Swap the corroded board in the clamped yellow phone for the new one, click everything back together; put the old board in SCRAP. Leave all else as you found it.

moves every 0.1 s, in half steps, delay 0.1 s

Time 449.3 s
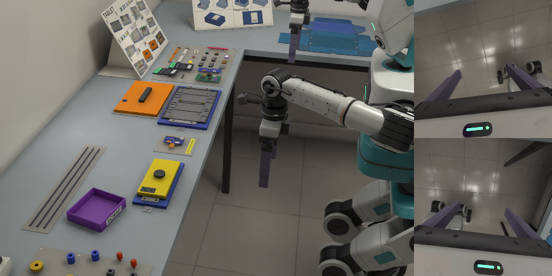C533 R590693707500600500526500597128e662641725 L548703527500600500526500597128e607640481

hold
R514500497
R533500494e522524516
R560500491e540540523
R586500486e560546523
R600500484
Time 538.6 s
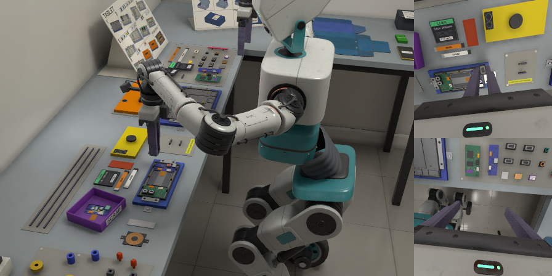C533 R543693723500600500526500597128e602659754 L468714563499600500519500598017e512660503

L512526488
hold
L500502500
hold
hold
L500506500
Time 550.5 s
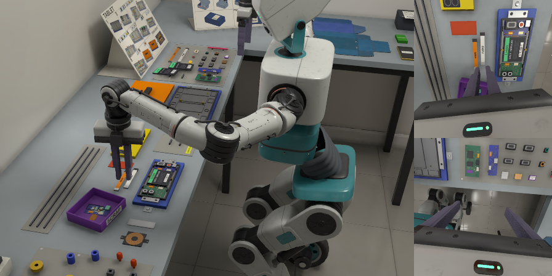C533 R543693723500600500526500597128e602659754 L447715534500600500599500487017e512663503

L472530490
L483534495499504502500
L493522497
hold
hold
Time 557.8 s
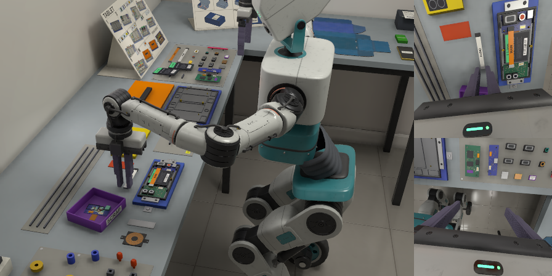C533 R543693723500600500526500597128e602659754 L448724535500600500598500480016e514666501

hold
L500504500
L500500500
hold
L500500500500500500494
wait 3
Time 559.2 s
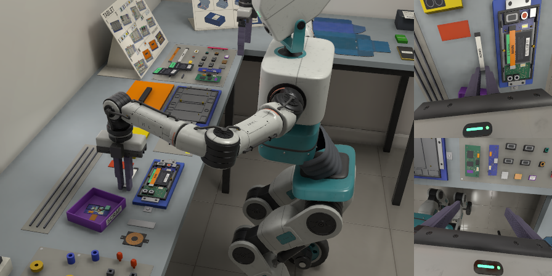C533 R543693723500600500526500597128e602659754 L448724535500600500598500480013e514666501

L521446496
L552448490
L581462484
L595486481
L592508482
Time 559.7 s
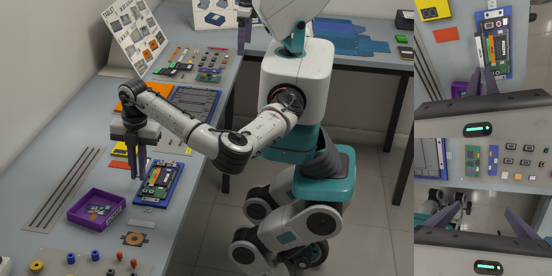C533 R543693723500600500526500597128e602659754 L463714532499600500598501480013e525668494

L568524488
L538530492
L517522496
hold
hold
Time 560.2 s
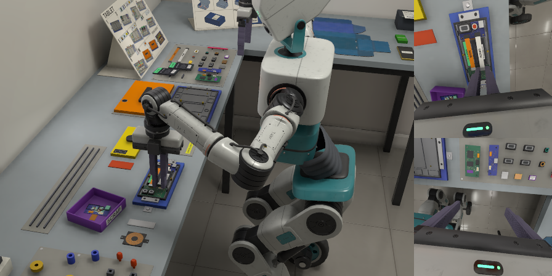C533 R543693723500600500526500597128e602659754 L473718530500600500598500480013e533673490

hold
L500506500
L500510500
L500512500
L500512500
hold
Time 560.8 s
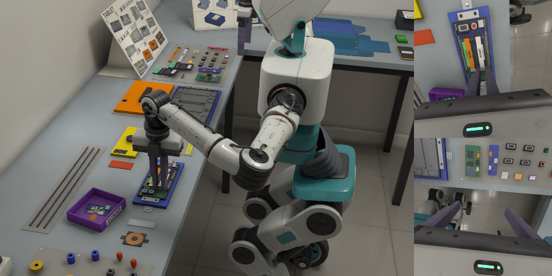C533 R543693723500600500526500597128e602659754 L473721530500600500598500480013e533673490

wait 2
L500502500500500500503
hold
L500498500
L500488500
L493486501
L479494504
L477504503
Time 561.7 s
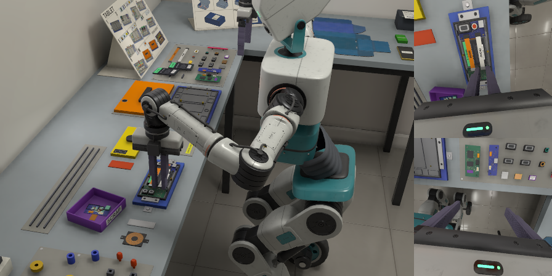C533 R543693723500600500526500597128e602659754 L473719530500600500598500480016e532673490

L488512502
L498518499
L500522500
L500524500
hold
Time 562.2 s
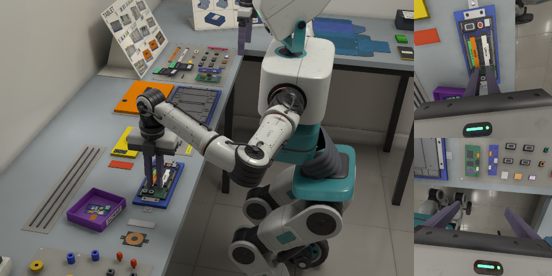C533 R543693723500600500526500597128e602659754 L470720531499600500598500480016e530672491

hold
L500514500
L502502501
L500494500
L500486500
L502486501
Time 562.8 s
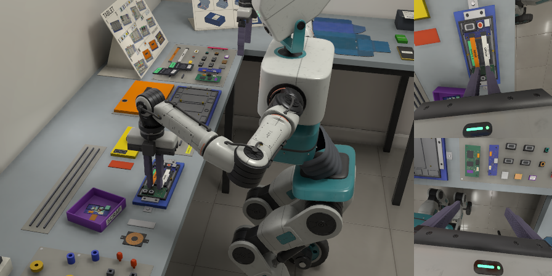C533 R543693723500600500526500597128e602659754 L470719531500600500598500480016e530672491

hold
L500500500
hold
L499498497500500500536
L496488483
L494480469500498500500
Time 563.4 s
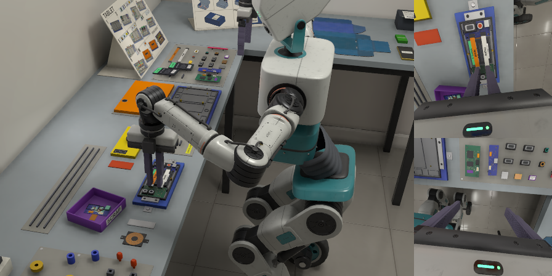C533 R543693723500600500526500597128e602659754 L470718531500600500598500480016e530672491

L494484467500486500500
L495492470500476500500
L496496474500468500500
L496498479500464500500
L496500479500464500500
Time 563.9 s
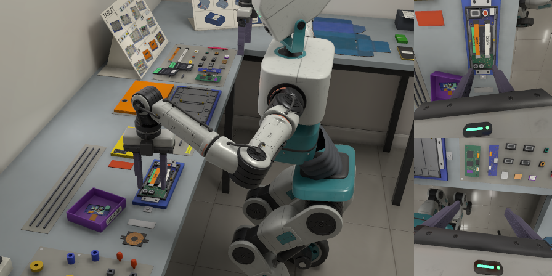C533 R543693723500600500526500597128e602659754 L468714522500600500600500500052e532672490

L495500476500464500500
L495500472500464500500
L494500467500464500500
L493500465500464500500
L492500462500464500500
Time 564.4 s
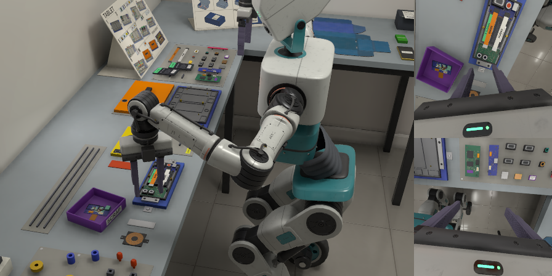C533 R543693723500600500526500597128e602659754 L467714515500600501594500533052e533673490

L492500462498464499500
L492500462498464499500
L494500463499464502500
L494500463499462502500
L492500462500462500500
